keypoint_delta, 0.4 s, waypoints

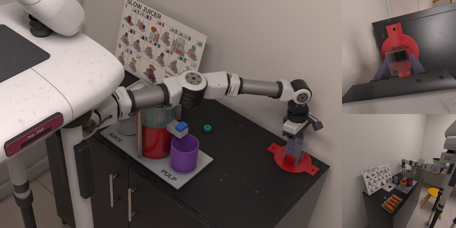R 488 1202 1230, 14 98 -11, -65 1 -76, 52. Base. Camera 1267, 3 66 75, 100 -5 0

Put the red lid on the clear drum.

R499494500491500489508499510 B500500500
